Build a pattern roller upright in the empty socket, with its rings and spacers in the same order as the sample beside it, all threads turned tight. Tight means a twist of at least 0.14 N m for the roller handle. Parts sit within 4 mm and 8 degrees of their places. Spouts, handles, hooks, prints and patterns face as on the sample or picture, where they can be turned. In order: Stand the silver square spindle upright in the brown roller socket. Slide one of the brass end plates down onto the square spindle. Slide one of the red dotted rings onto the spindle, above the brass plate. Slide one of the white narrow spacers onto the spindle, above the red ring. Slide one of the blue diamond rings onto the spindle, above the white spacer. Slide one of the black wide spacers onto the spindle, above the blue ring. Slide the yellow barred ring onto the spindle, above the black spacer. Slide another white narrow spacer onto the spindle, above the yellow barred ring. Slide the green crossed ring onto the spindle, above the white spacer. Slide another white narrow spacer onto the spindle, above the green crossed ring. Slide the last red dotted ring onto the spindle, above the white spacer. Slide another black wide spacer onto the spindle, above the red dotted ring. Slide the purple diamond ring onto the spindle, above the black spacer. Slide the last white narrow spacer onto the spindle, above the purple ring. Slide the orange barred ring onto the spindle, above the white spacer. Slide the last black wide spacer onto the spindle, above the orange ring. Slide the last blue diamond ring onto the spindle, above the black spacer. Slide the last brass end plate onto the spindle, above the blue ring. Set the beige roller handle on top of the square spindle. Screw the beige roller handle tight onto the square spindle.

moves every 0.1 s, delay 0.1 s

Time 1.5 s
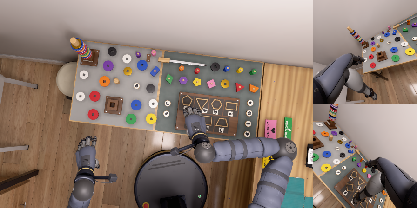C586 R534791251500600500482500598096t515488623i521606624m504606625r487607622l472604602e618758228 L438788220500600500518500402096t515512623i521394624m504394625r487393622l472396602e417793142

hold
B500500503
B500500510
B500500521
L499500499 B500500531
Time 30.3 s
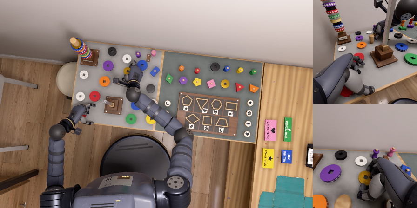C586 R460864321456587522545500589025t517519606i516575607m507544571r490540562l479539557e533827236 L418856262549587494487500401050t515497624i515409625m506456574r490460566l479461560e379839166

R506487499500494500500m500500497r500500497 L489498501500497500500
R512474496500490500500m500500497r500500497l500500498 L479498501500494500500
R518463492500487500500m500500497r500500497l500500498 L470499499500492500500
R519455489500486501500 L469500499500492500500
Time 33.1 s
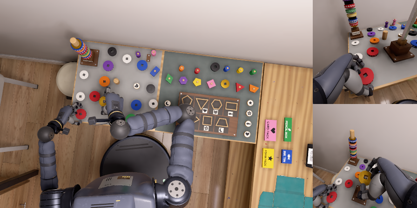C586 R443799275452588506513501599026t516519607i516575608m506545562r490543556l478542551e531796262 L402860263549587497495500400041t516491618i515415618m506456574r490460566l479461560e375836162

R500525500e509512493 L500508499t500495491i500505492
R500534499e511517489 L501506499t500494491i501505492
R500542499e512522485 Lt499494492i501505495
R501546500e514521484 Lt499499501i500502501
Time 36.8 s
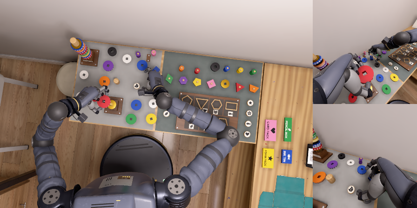C586 R485833305452587506513501599045t513506621i515588623m506543574r490540566l478539560e576794238 L444793274545587480460500409033t516486611i515421610m506455562r490458556l478458551e372813229

hold
L500500500500499500500
L500501500500496500500
L500502500500494500500
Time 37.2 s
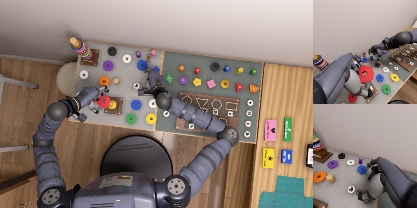C586 R485833305452587506513501599045t514506621i515588623m506543574r490540566l478539560e576794238 L444793274545587481461500408033t516486611i515421610m506455562r490458556l478458551e372813229

L500502500500494500500
L500506500500496500500
L500513500
L500521500
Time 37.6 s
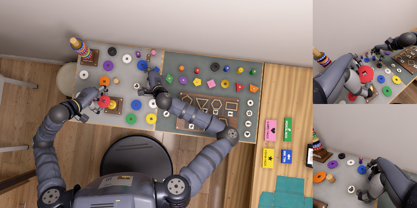C586 R485833305452587506513501599045t514506621i515588623m506543574r490540566l478539560e576794238 L444796274546587484468500405033t516486611i515421610m506455562r490458556l478458551e372815227

L500527500
L500534500
L500544500
L500551500
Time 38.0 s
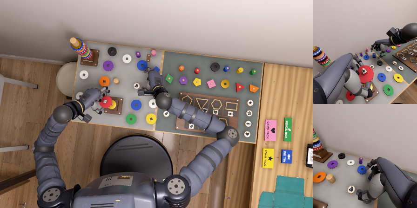C586 R485833305452587506513501599045t514506621i515588623m506543574r490540566l478539560e576794238 L445812275546587484468500405033t516486611i515421610m506455562r490458556l478458551e370823216

L500553499
L500551499
L500548500
L499539500
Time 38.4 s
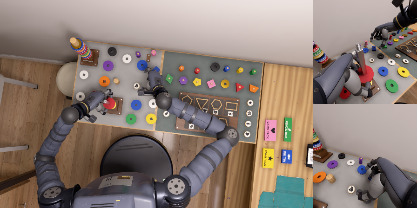C586 R485833305452587506513501599045t514506621i515588623m506543574r490540566l478539560e576794238 L445832274546587483467499405033t516486611i515421610m506455562r490458556l478458551e369829203

L500528500
L500517500
hold
hold
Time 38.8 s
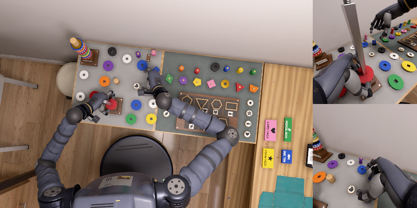C586 R485833305452587506513501599045t514506621i515588623m506543574r490540566l478539560e576794238 L444843274546587484467500405033t516486611i515421610m506455562r490458556l478458551e370831199

hold
L500499500t501493499i501507498r500499500
L498497501t500497500i500503500
L490495505t500501501i500499501r500501500
L482494511t499502503i500498504r500501500
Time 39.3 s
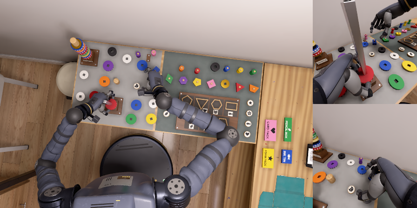C586 R485833305452587506513501599045t514506621i515588623m506543574r490540566l478539560e576794238 L444842275546587484467500405034t517487611i515421611m506455562r490457556l478458551e369830199

L477494522500500501500t499503506i500498506
L478494534501501503500t500504508i500495509m500500501r500500501l500500501
L492497544501501503500t500504507i500494508m500501505r500500503l500500503
L507501549502501503500i500495505m500501506r500501503l500501503
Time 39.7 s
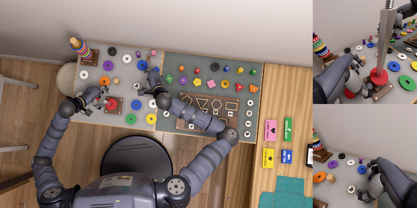C586 R484833305452588506513501599045t514506621i515588623m506543574r490540566l478539560e576794238 L435840289544589484467499406042t516492620i515414621m506456564r490459558l478459552e368826209

L518504550502501503500t499501502m500500506r500501506l501502505
L524505549502501503500t499501500m500500506r500501505l501502504
L527506547502501503500m500500505r500500504l500500503
L528507546502501503500t500502500m500500504r500500502l500500502
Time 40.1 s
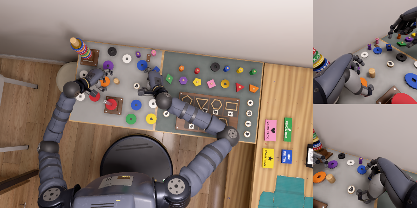C586 R485833305452588506513501599045t514506621i515588623m506543574r490540566l478539560e576794238 L442842308540590485465500406044t515493621i515412623m506456571r490460563l479461557e381820227

L530510545501501503500m500500502r500500502l500500502
L530513543501500503500t499501501r500500502
L528518539502500502500t499500500
L526522533
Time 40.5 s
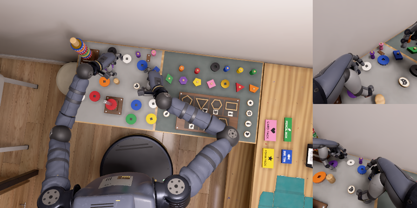C586 R485833305452588506513501599045t514506621i515588623m506543574r490540566l478539560e576794238 L454847328536592485463499407046t515495622i515412623m506456574r490460566l478461559e398810241

L518525522502500501500e529479517
L510524512e518484511
L503516506t501500500e510492505
hold
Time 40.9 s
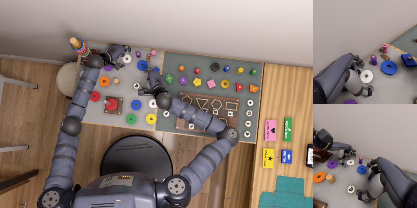C586 R485833305452587506513501599045t514506621i515588623m506543574r490540566l478539560e576794238 L461857337535592486463500407045t514494621i515412623m506456574r490460566l478461559e408803247

L500501500
hold
Lt499499499i500502497
L500501500t500495493i500505492
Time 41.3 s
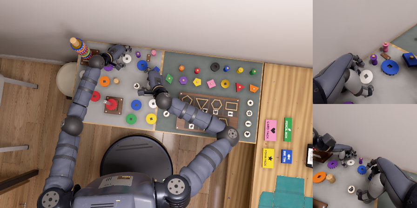C586 R485833305452587506513501599045t514506621i515588623m506543574r490540566l478539560e576794238 L461857337535593486463500407045t515494621i515412622m506456574r490460566l478461559e408803247

L500504499t500495491
L501509499t500496492i500504493e501497502
L501514500t501496492i501504492e504494504
L499513500500500501500t501495494i501504494e505495503
